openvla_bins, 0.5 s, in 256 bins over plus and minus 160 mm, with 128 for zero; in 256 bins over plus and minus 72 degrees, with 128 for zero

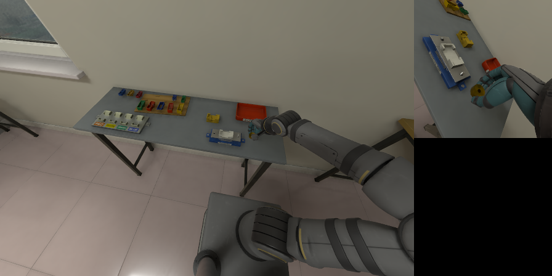R 207 -15 624, 1 59 81, -16 -80 58, 23, tips 13 20 105, 20 55 106, 6 55 105. Base. Camera 576, 0 -59 -81

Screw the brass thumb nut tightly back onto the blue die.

98 122 147 128 128 128 25 128 128 128 128 128 128 128 128 128 128 128 128
